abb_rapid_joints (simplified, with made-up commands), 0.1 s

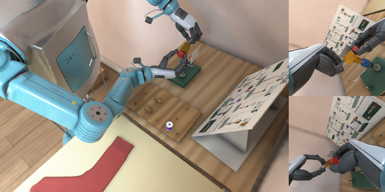R joints 73 8 -108 95 -40 -64 -135, 515 147 958, 36 89 29, 91 -27 -32, 26, tips 16 25 124, 24 66 126, 6 66 125. L joints 122 56 -117 126 41 -57 58, 544 220 990, 33 21 -92, -87 44 -21, 12, tips 16 -32 124, 25 -59 126, 7 -59 125. Torso joints 260. Base. Camera 607 -470 1507, -24 56 -79, 95 31 -7
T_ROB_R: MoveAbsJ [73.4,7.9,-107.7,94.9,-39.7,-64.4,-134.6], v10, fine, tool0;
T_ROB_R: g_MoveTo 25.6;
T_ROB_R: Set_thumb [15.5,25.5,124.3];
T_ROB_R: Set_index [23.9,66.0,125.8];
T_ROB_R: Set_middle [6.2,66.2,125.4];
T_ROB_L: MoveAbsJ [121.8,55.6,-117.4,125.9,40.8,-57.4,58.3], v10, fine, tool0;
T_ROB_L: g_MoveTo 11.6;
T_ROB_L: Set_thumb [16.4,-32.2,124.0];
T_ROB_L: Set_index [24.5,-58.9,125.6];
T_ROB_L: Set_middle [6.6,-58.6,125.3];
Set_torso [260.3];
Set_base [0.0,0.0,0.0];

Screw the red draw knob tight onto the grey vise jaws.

T_ROB_R: MoveAbsJ [73.5,8.1,-107.3,95.4,-38.7,-64.0,-134.5], v20, fine, tool0;
T_ROB_R: g_MoveTo 22.3;
T_ROB_R: Set_thumb [15.5,26.5,124.3];
T_ROB_R: Set_index [23.9,64.0,125.8];
T_ROB_R: Set_middle [6.2,65.2,125.5];
T_ROB_L: MoveAbsJ [121.7,55.6,-117.4,125.9,40.7,-57.3,58.4], v20, fine, tool0;
T_ROB_L: g_MoveTo 0.0;
T_ROB_L: Set_thumb [21.1,-50.2,118.0];
T_ROB_L: Set_index [22.5,-49.5,122.3];
T_ROB_L: Set_middle [5.6,-50.4,121.7];
Set_base [0.1,0.0,0.0];
